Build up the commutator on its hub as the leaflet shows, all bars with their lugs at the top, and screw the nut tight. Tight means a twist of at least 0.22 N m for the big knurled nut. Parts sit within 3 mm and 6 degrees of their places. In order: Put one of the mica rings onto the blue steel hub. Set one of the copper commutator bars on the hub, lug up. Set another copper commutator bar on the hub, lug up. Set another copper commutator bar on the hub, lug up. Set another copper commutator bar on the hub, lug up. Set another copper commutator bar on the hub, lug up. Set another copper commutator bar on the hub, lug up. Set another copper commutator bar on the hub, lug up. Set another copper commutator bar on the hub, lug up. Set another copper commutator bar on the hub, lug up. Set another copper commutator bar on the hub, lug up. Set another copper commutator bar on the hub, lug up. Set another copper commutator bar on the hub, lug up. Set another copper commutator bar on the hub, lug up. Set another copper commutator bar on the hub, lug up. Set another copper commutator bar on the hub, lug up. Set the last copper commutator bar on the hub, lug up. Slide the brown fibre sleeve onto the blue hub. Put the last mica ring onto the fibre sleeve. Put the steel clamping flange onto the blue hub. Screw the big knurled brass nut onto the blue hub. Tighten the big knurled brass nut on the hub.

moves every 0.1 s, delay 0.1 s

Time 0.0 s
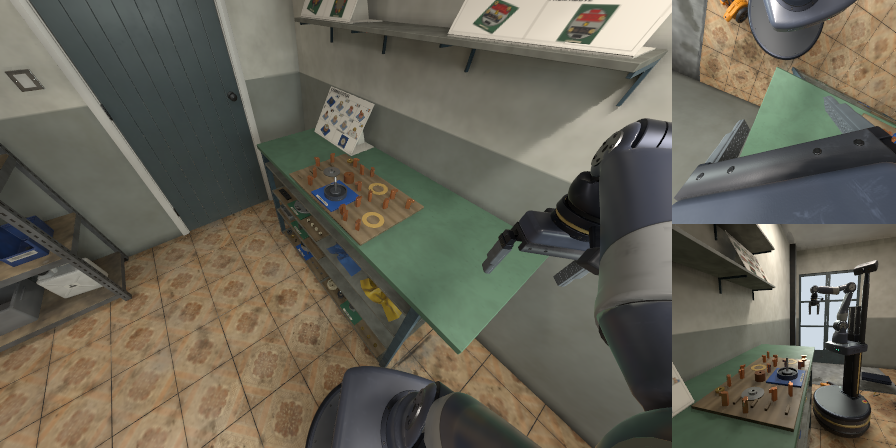C546 R583590306500600500402500521110e532528238

hold
B500502499
B502506497
B504511494
B506517490
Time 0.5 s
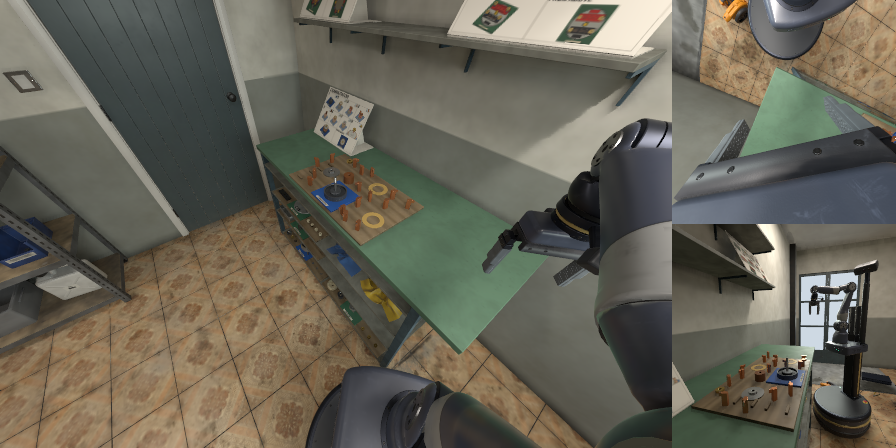C546 R583590306500600500402500521110e532528238

B507523487
B509528484
B511533482
B512538479
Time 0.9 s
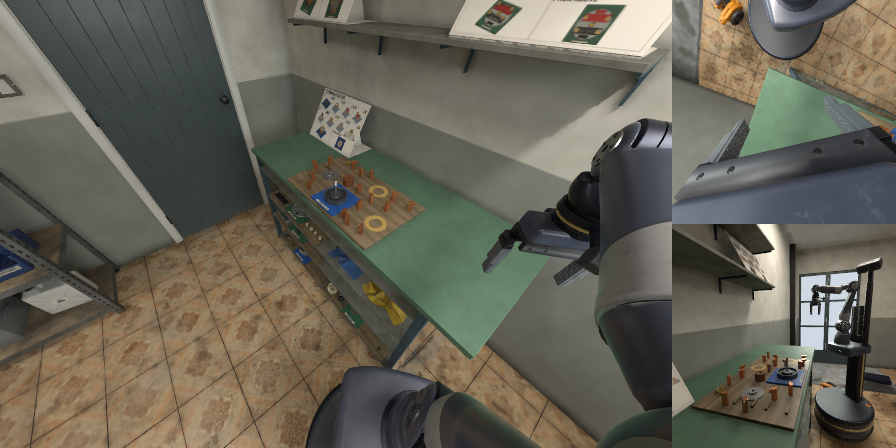C546 R583590306500600500402500521110e532528238

B514543476
B516547473
B518552470
R499500501 B518555469
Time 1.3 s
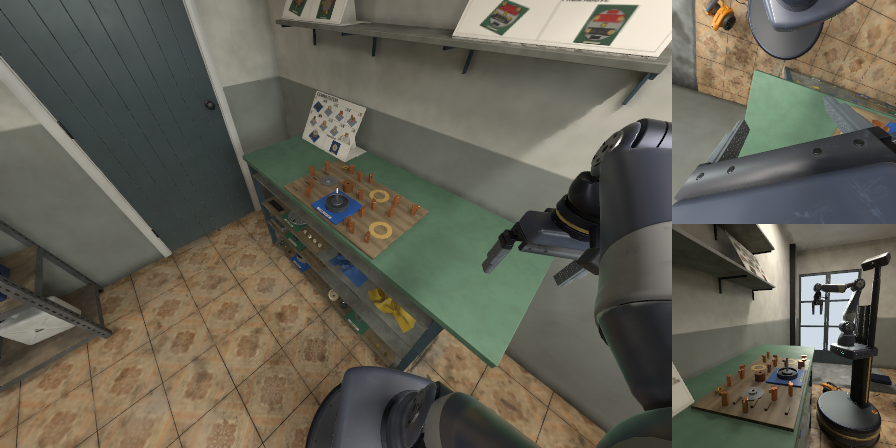C546 R583590306500600500402500521110e532528238

B519558468
B521561466
B523564464
B523566462
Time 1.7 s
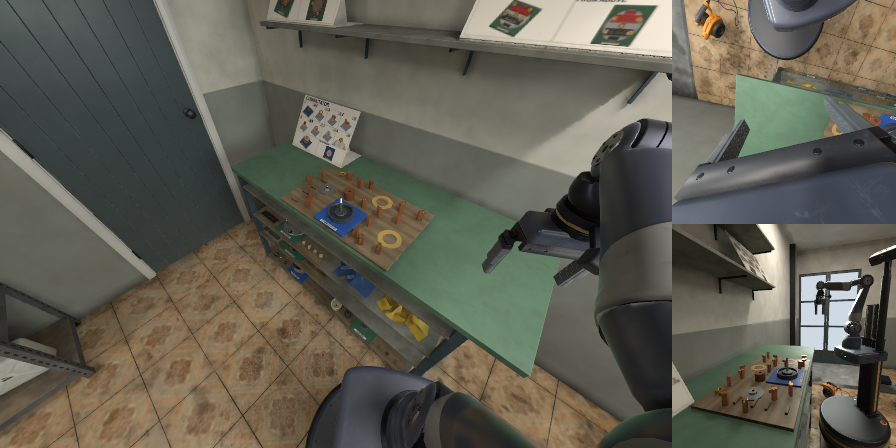C546 R583590306500600500402500521110e532528238

B523567462
B523568461
B524569461
B524570461
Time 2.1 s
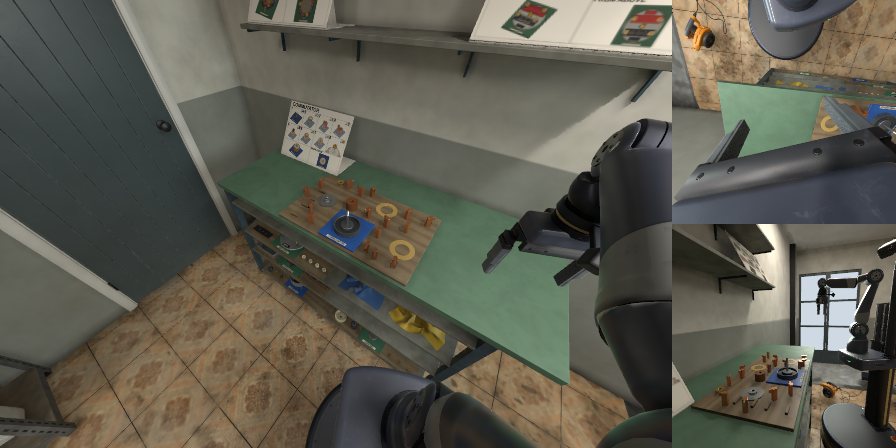C546 R583590306500600500402500521110e532528238

B524569461
B524568461
B523567462
B522565464
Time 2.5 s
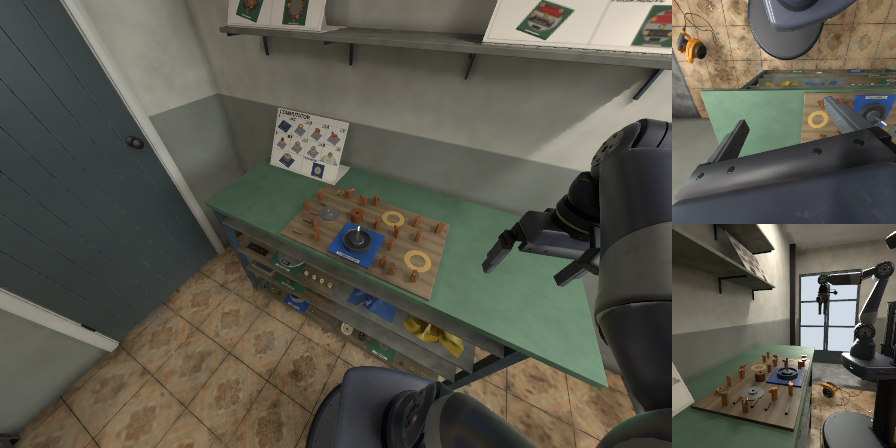C546 R583590306500600500402500521110e532528238

B522563465
B521561465
B520558467
B518554469
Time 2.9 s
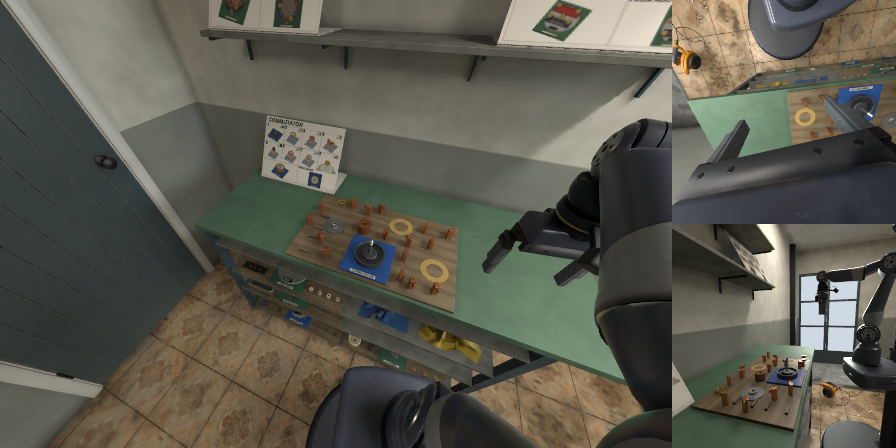C546 R583590306500600500402500521110e532528238

B517550471
B515546474
B514542477
B512537479
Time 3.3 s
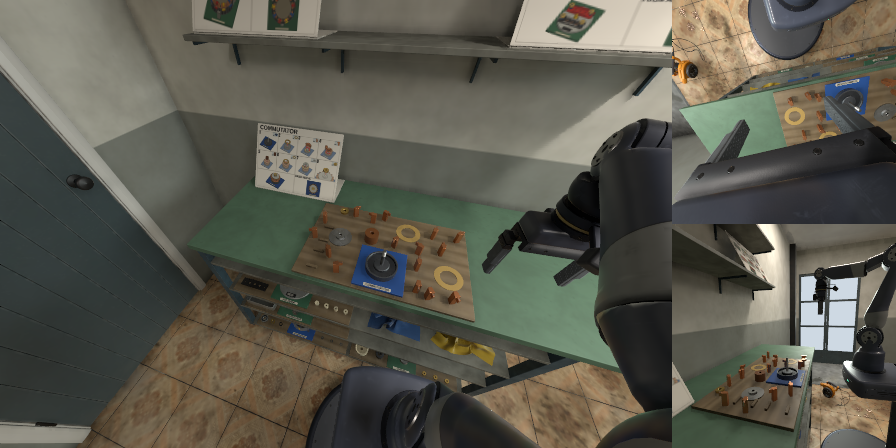C546 R583590306500600500402500521110e532528238

B511532482
B509527485
B507522488
B505516491
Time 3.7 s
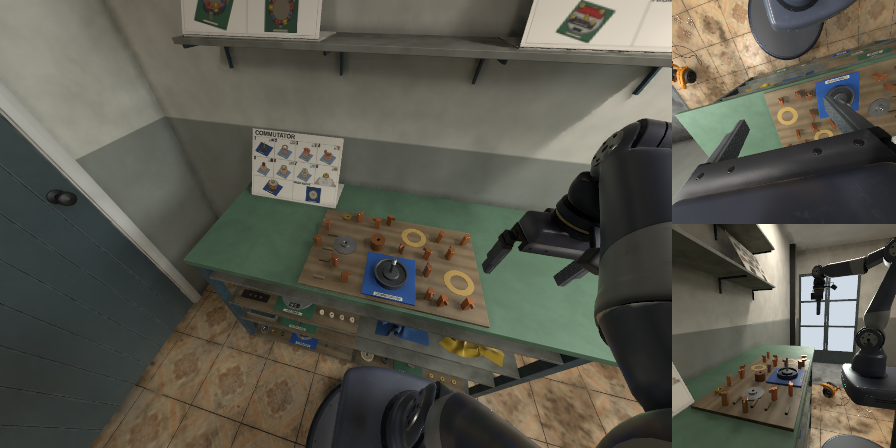C546 R583590306500600500402500521110e533528238

B503511494
hold
hold
hold
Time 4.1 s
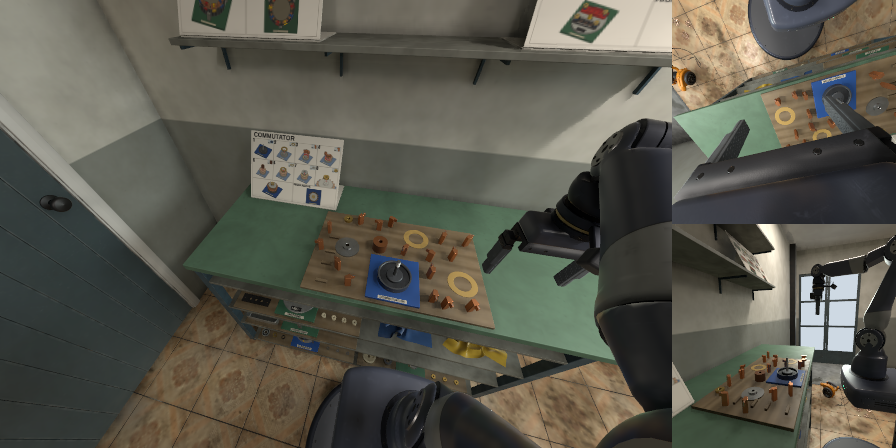C546 R583590306500600500402500521110e532528238

hold
hold
R503506505500500500497
R506514511
R511525520
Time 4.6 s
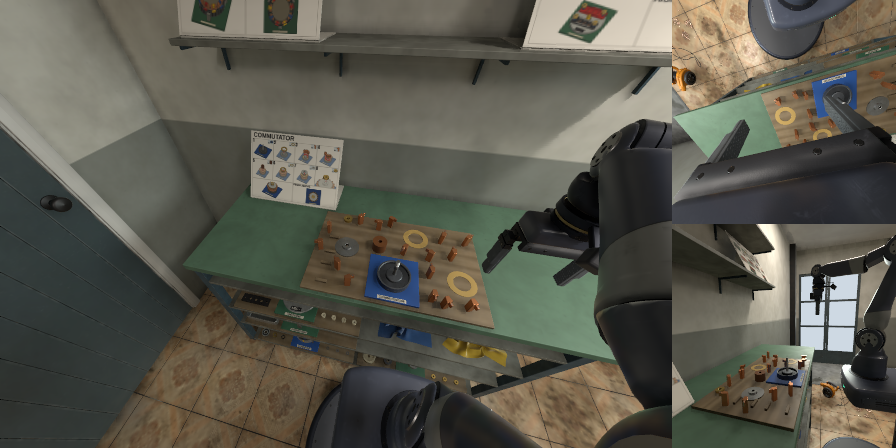C546 R584592307500600500402500521107e534528240

R515533526
R517539530
R517540531
R517540532501499500500
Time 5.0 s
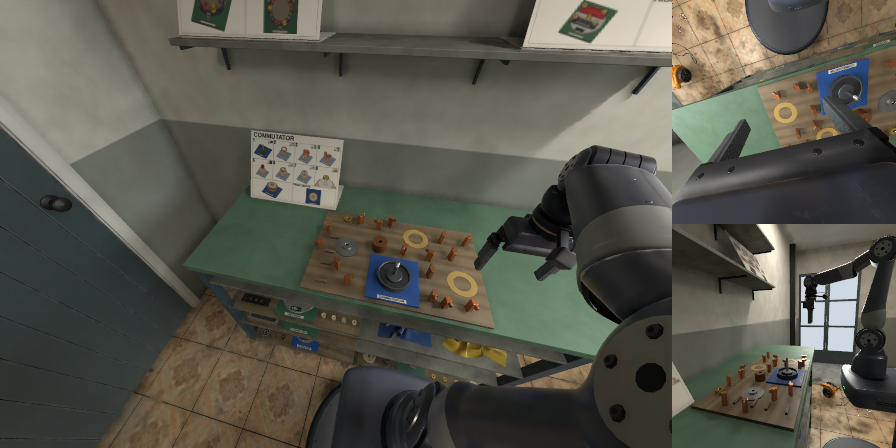C546 R590607318500600499402500521107e544527254

R517541533
R517541532
R517541531
R516542529
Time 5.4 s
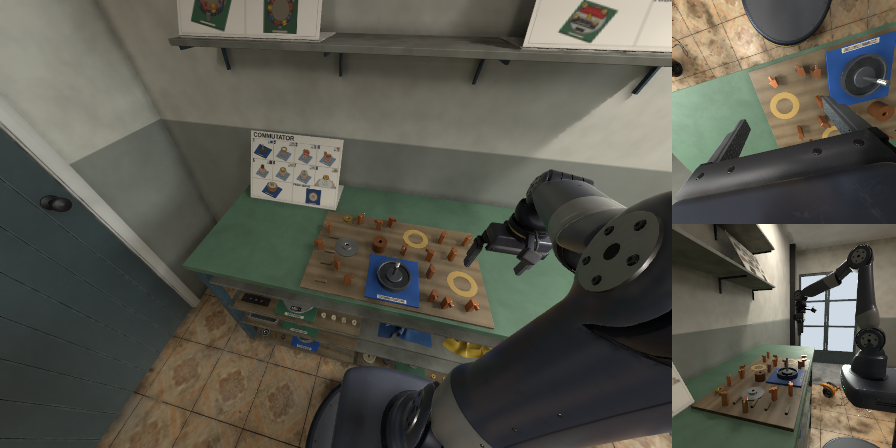C546 R597625332499600499402499520107e556530272

R514545526
R511548522
R509549517
R506544511501499499500
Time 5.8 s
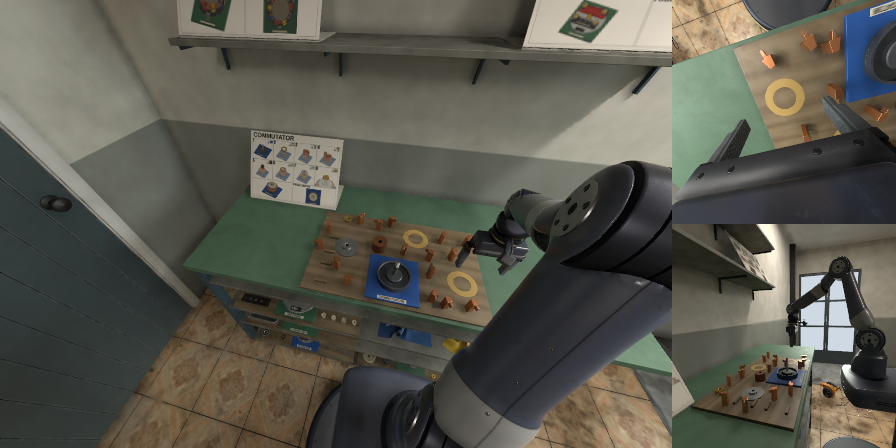C546 R602646343499600499402499520107e566538287

R504538506
R502527502
R501516500
R500507499
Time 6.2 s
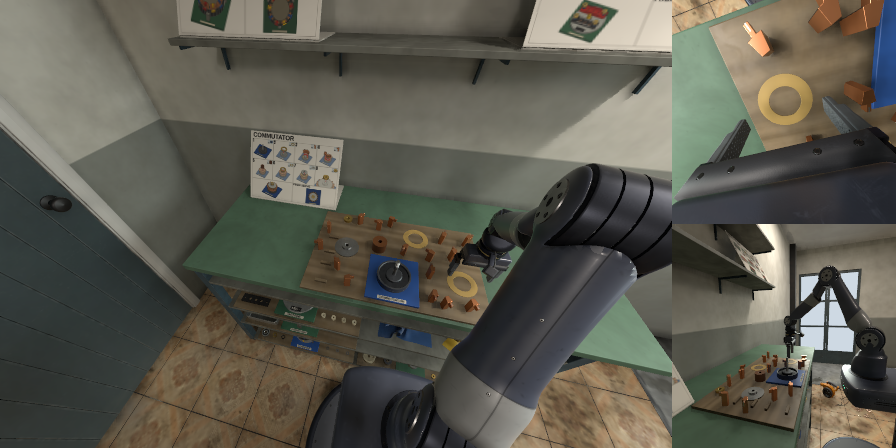C546 R604660345500600500402500519107e571543294

hold
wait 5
R500499499
hold
hold
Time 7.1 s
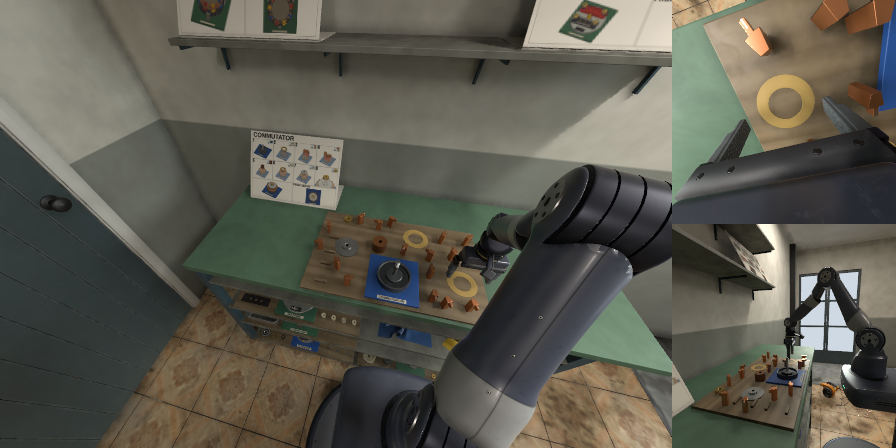C546 R604661345500600500402500519107e571543295

R498506499
R497513499
R498515499
R499513500
R500511500
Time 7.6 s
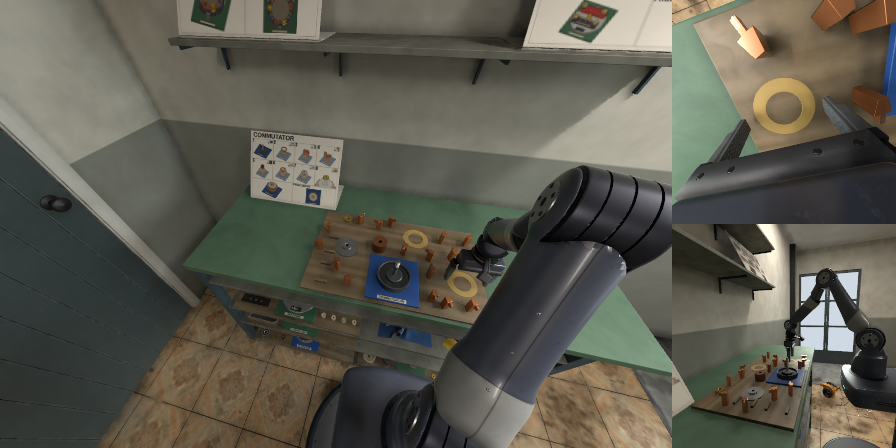C546 R603667345500600500402500519107e572545297

R500508500
R500506499
R500504499
hold
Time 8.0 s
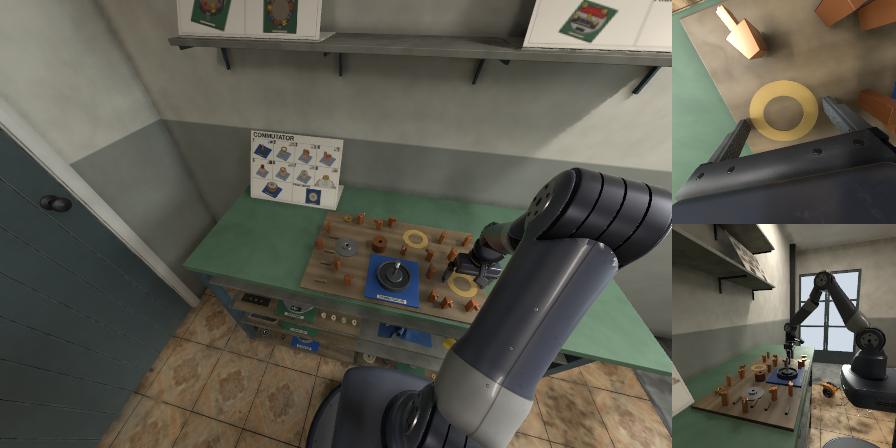C546 R603670345500600500402500519107e573546299

hold
R500500499499501500475
hold
R500501500500500500500
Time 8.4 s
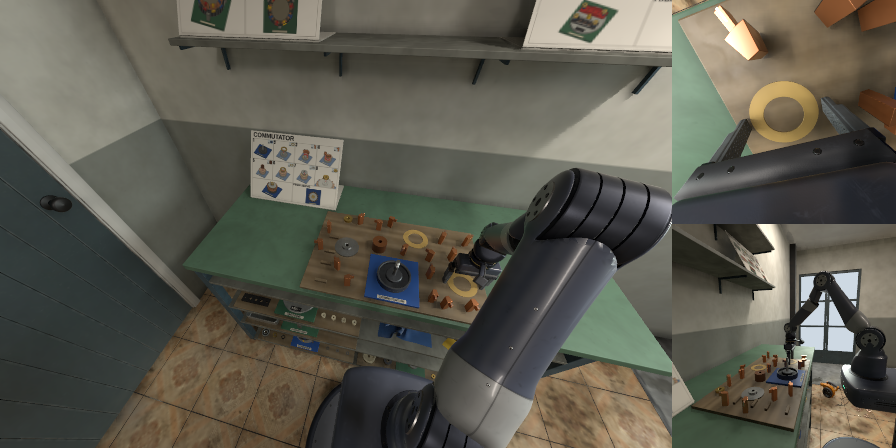C546 R603670345500600499402500520095e573547299

hold
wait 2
R499492499
R497482499
R489469500
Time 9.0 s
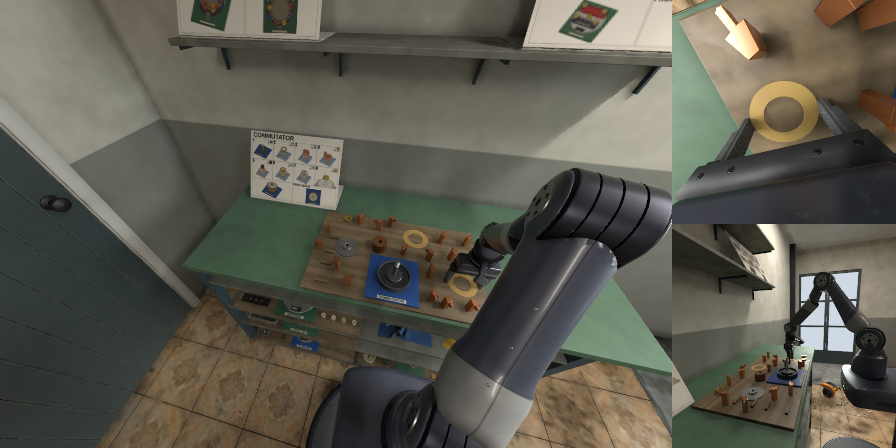C546 R603668345500600499402500520094e572545297

R478461501
R466462502
R457469502
R452475503
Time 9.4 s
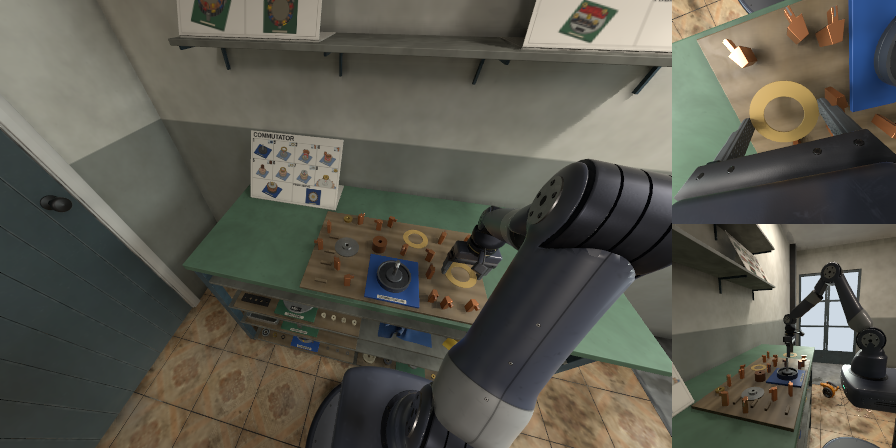C546 R591653346500600500402500520094e561537289

R450479503
R449482503
R449482503
R448483503
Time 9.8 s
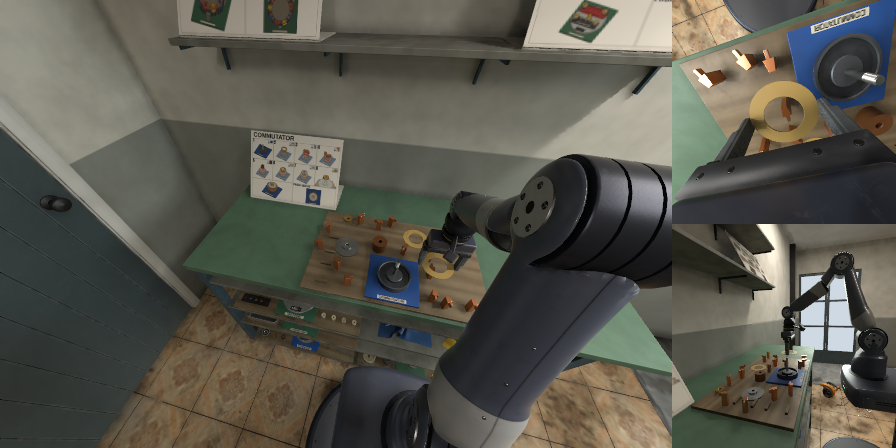C546 R570644347500600499402501520094e550532282

R449485503
R456493503
R465503503
R480519501
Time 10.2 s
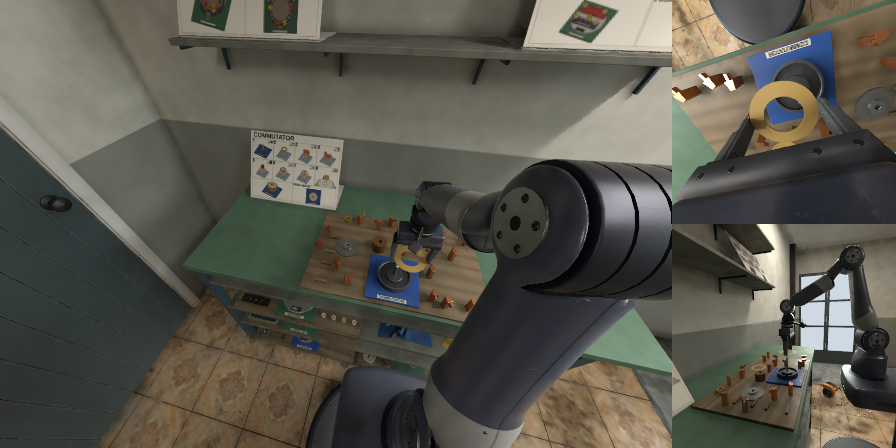C546 R549639349500600499402501520094e544531280

R492532500
R499538500
R500537500
R500528500
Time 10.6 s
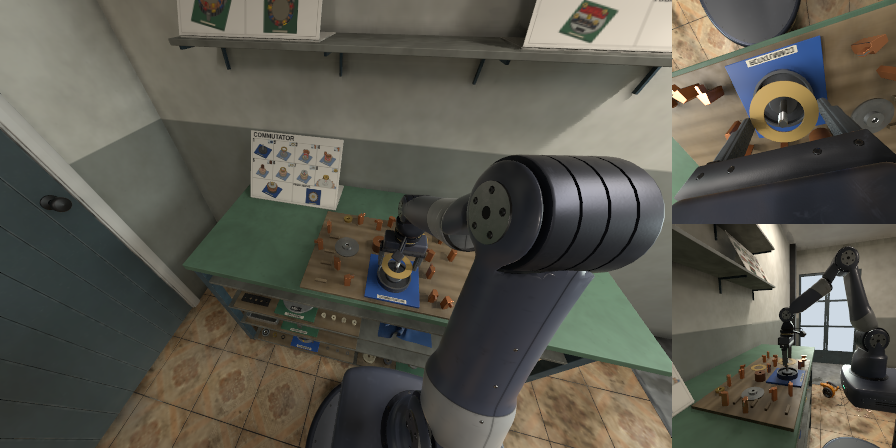C546 R545653349500600499402500520094e544535290

R500517500
R501507499
hold
hold
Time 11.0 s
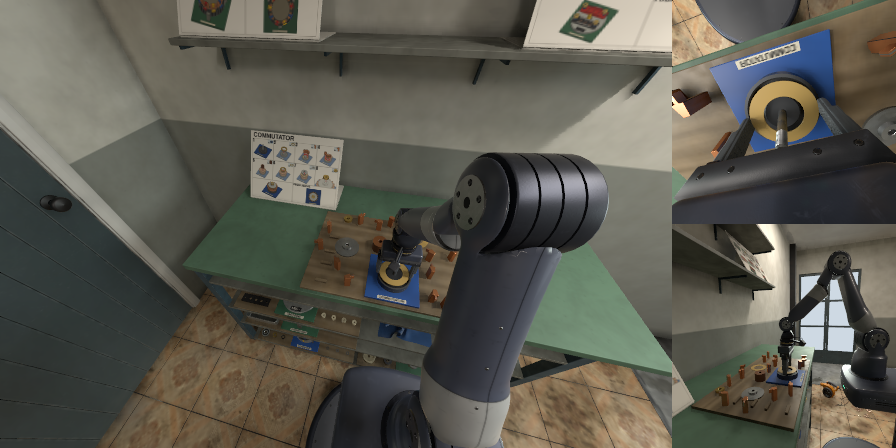C546 R545660349500600499402500520094e544537293

hold
hold
R501502499
R502504499
R502504499
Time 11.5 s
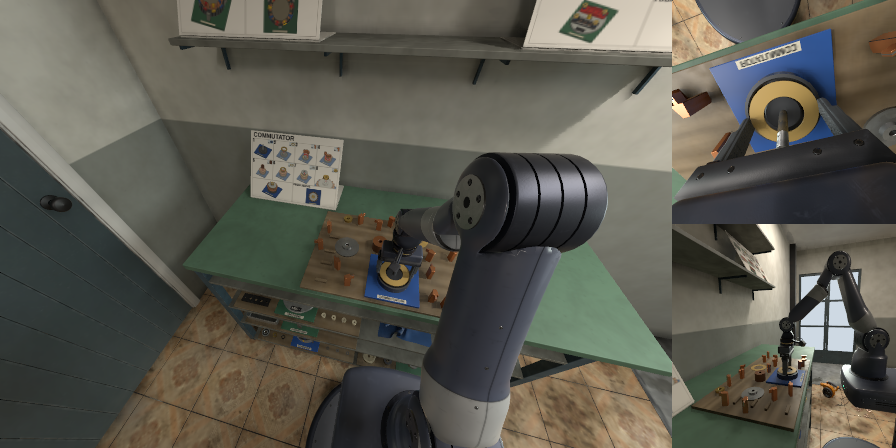C546 R546661349500600499402500520094e544537294

R502503499500500500510
hold
hold
hold
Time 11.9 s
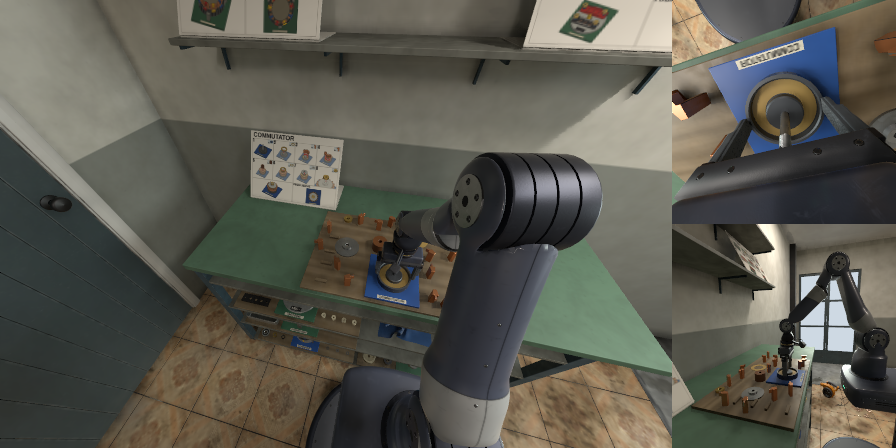C546 R546662349500600499402500520104e544538295

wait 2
R500492499
R500484499500500500460
R500474499500501500460
R500466499500501500460
R500459499500502500460
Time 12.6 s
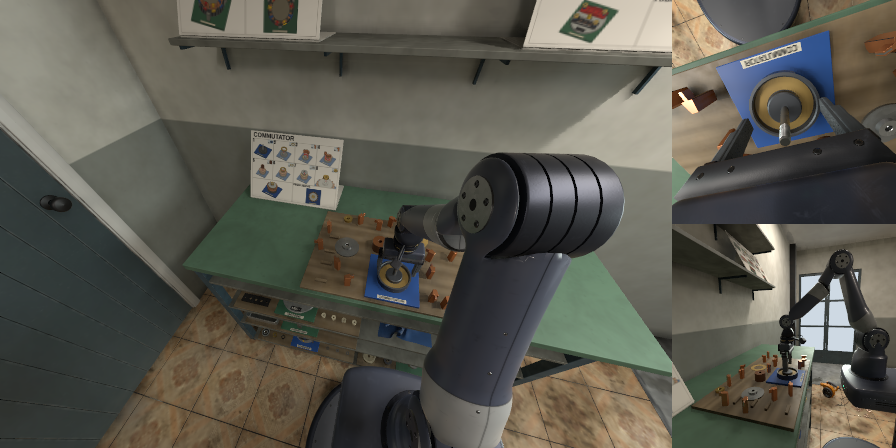C546 R546653349500600499402500520089e544534287

R499457499500504500460
R493469499500509500460
R485485498500516500460
R475502497500525500464
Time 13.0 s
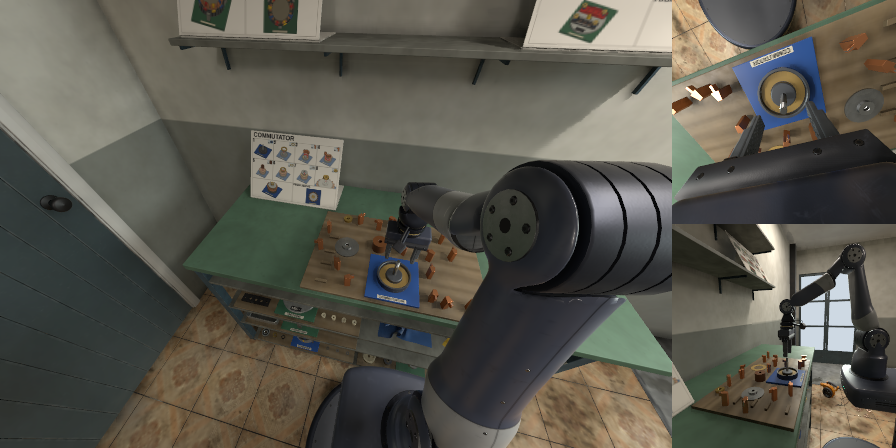C546 R544638349500600500405500530053e542531279

R468513496500531500500
R465518496500534500500
R464518496500536501500
R465517496500535501500
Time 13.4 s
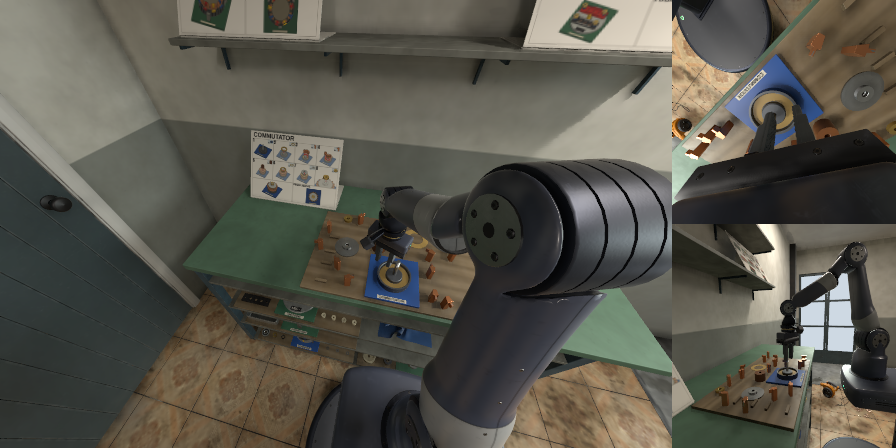C546 R529644347501600499429501571022e538532282

R468516496500533500500
R472514496501529500500
R478511497501523501500
R485507498500516501500
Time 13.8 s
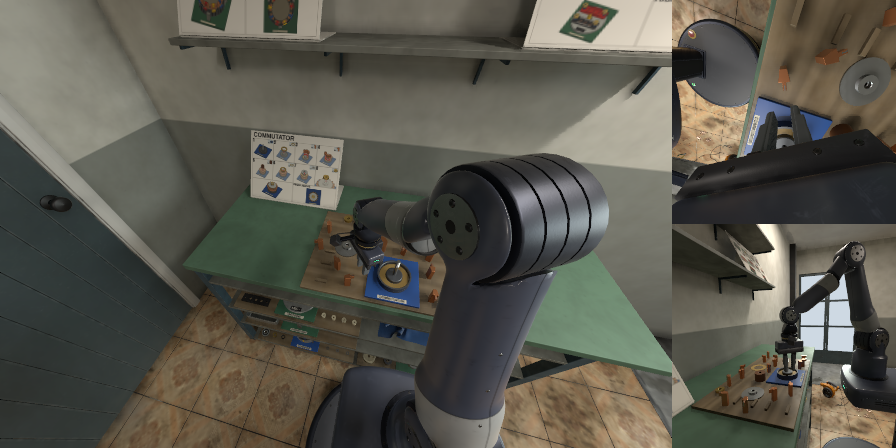C546 R516650345501600500468500595022e532534286

R492504499500509500500
R497501499500504500500
hold
hold
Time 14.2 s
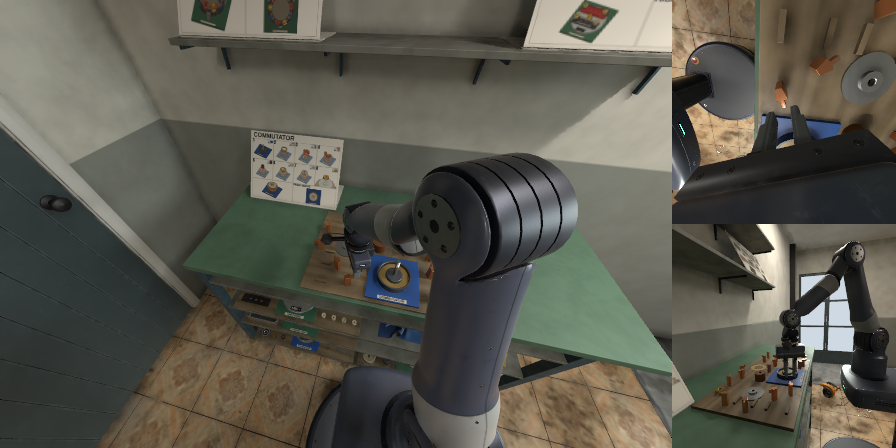C546 R513652345501600499480501598022e531535287

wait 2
R500500499
R500501499
R501507500
R501514501500499501500
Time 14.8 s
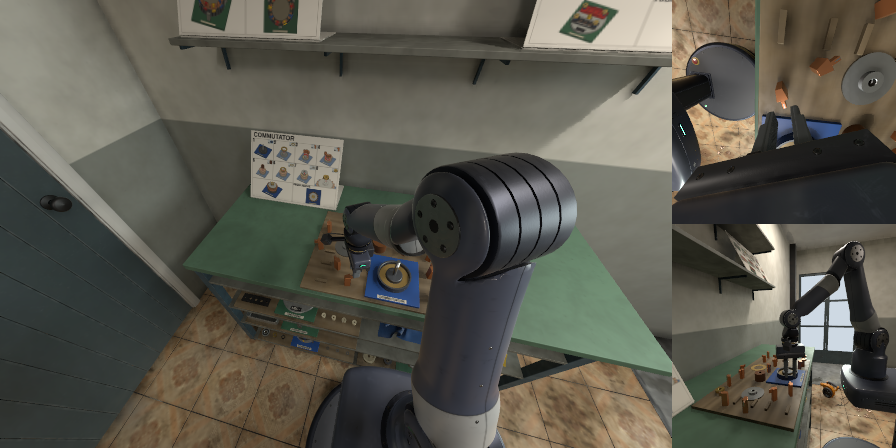C546 R513653345501600499480501598022e531535288

R500517500
R500516499501499500500
R501512499
R501507500
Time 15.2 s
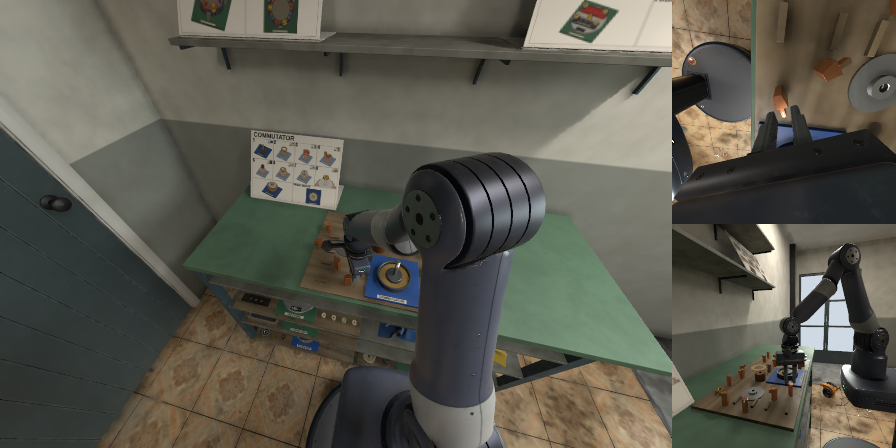C546 R512660345500600500479500598022e530537292

R501503500
hold
hold
R501500499500500500478
hold
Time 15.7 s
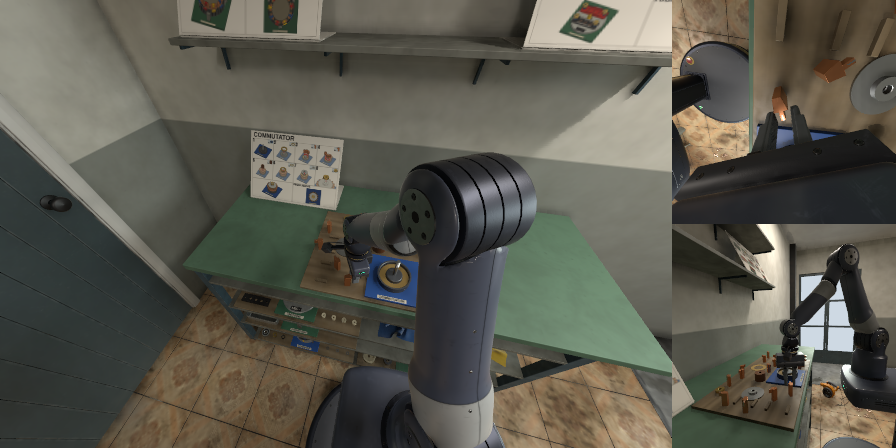C546 R513661345500600500479500598021e529538293

hold
hold
hold
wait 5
R502492499
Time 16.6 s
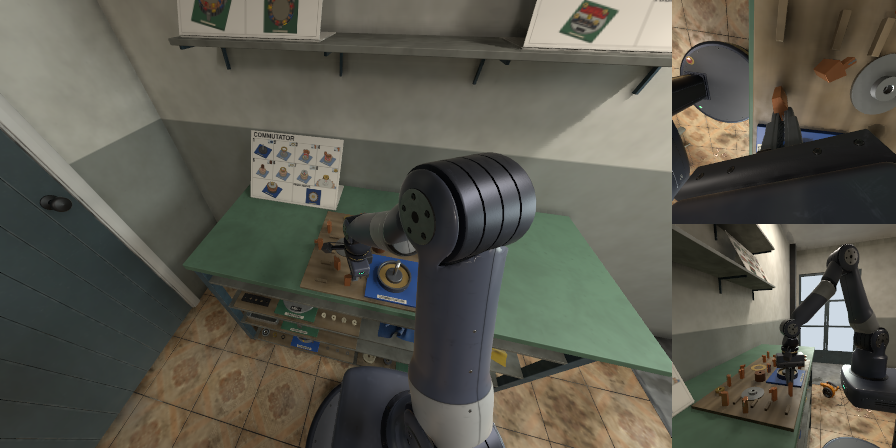C546 R513661345500600500479500598005e529538293

R504483499500502500500
R512471498500506500500
R521463497500511500500
R530461496500516501500
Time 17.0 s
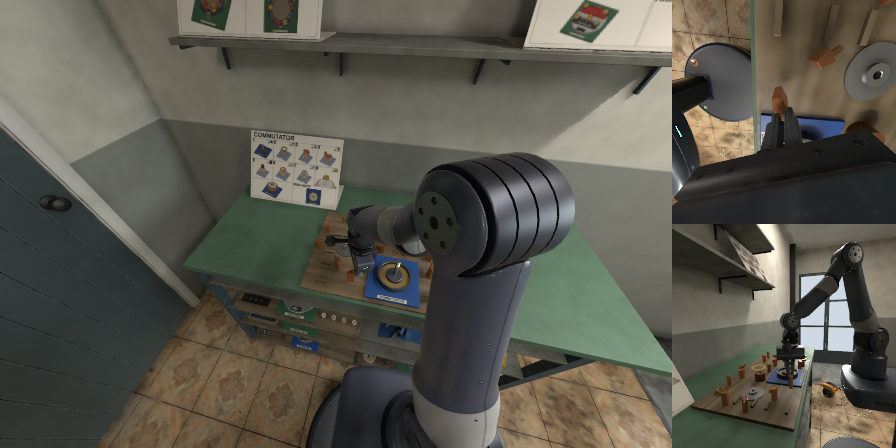C546 R517650345500600500488500599005e534533285

R537465495500519500500
R542468494500520500500
R543470494500521500500
R544472494500522499500
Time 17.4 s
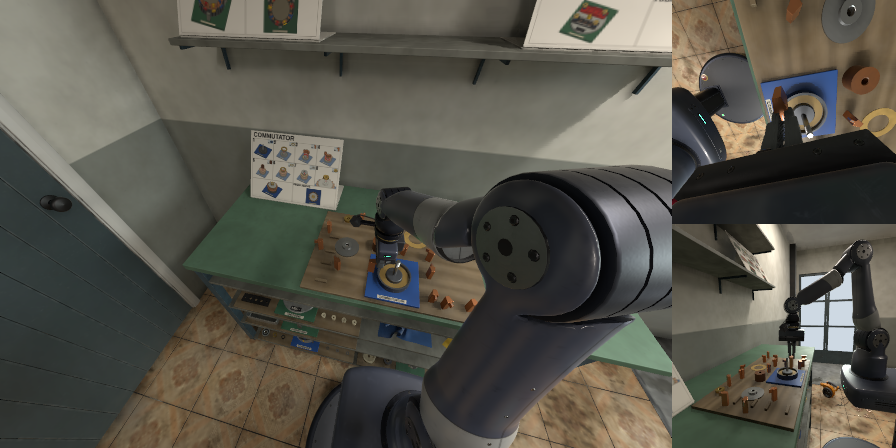C546 R534636343499600500518500598005e541529273

R545474495499522499500
R543483495499522500500
R540496495500520500500
R531516496500515499500
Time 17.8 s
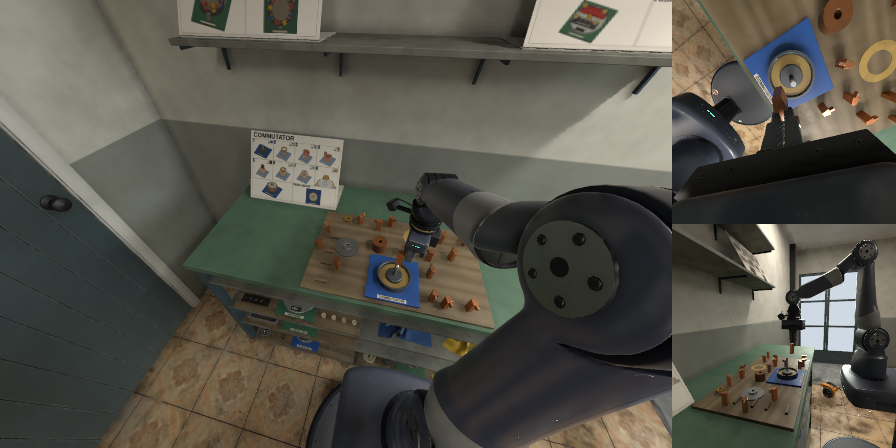C546 R553629341499600500548500588005e544528268

R521533498500511499500
R511538499
R503534499500502500500
R500525500
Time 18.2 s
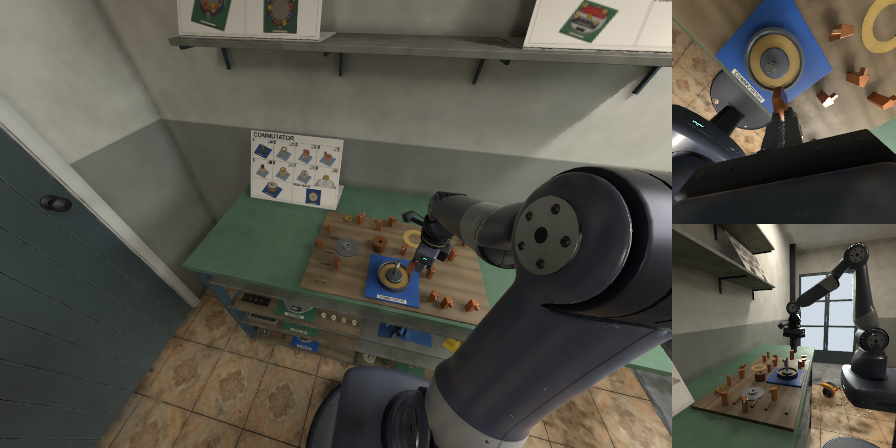C546 R558644340500600499557500582005e547530277

R500515500
R500506499
hold
hold
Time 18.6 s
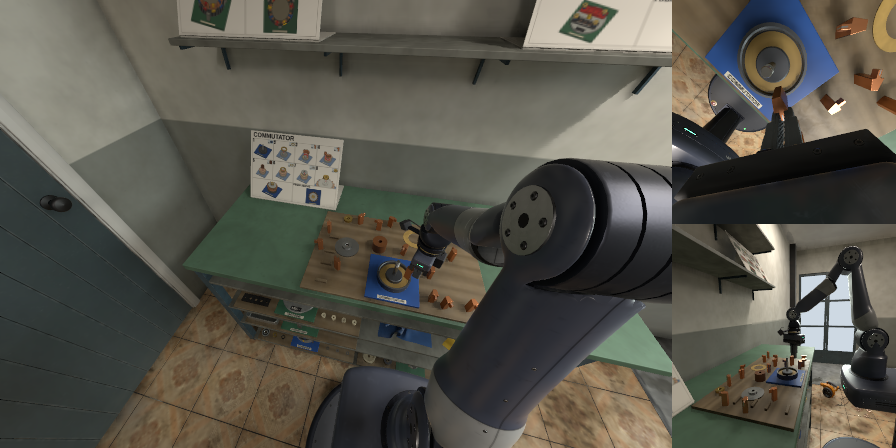C546 R558648340500600500557500582005e548531280

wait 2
R500506500500501500500
R500512500
R500513499
R500511499
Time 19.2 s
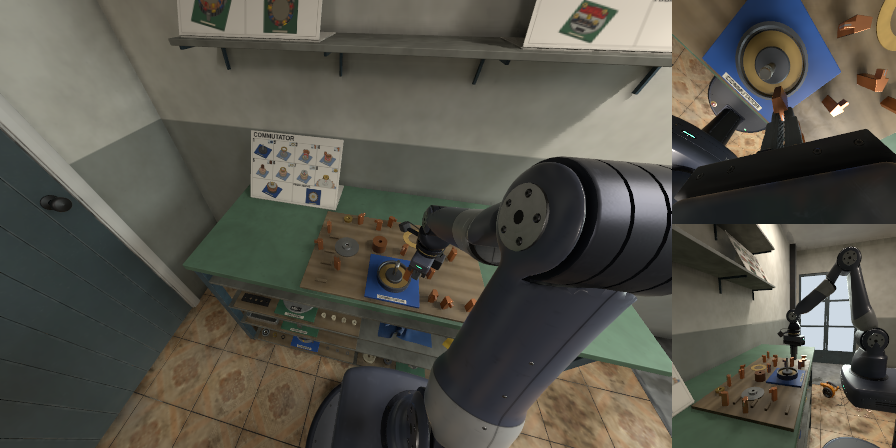C546 R558652340500600499558500582005e548532283

R500510499501500500500
R500508500501500500510
R500504500500500500506
R500501499
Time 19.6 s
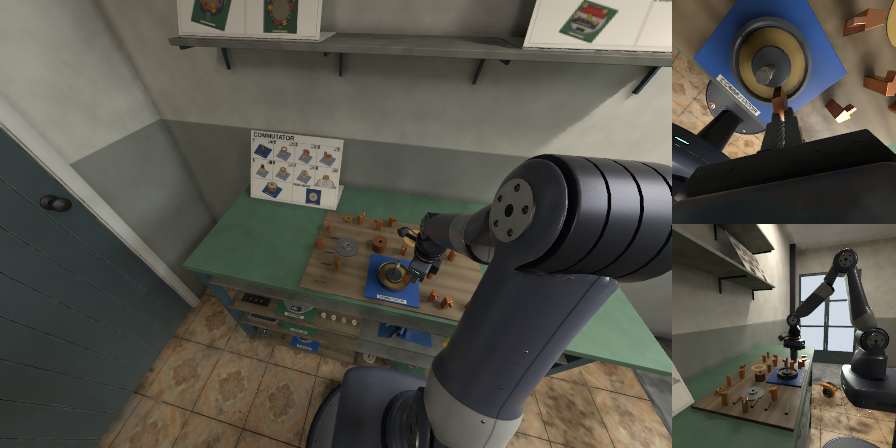C546 R558656340500600500558500582012e548533285

hold
hold
hold
R501488499
R503478498500501500511
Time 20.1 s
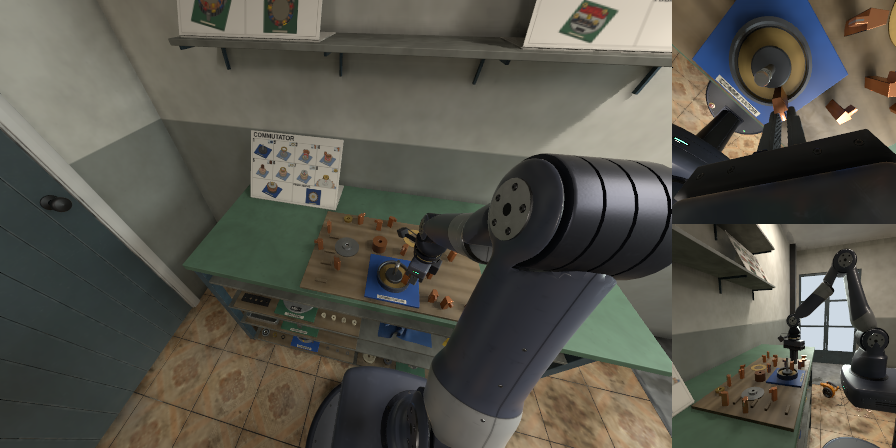C546 R558656340500600499558500582011e548533284

R513483493500507500500
R525496487500515500500
R536502481500521500500
R543502477500524500500
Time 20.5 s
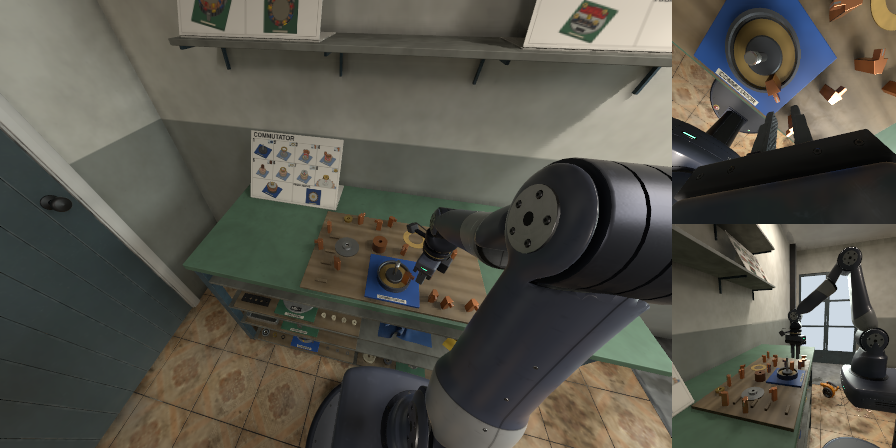C546 R566650337500600500570500572022e551531278

R545502476500525500500
R545503476500525500500
R543503476500525499500
R540503478500523499500
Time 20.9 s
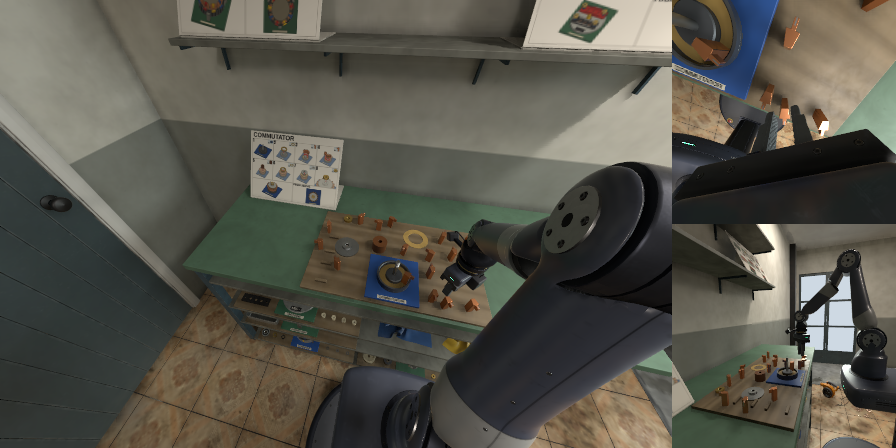C546 R585651327499600500591501541022e557531275

R533502482500519499500
R526501486499514499500
R518501490499510499500
R511501494500506500500
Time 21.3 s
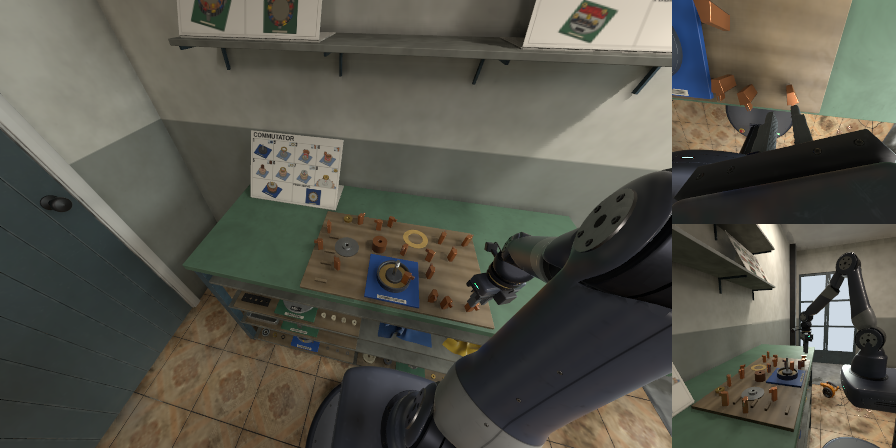C546 R598652319500600500599500516022e562532274

hold
hold
R500499500
hold
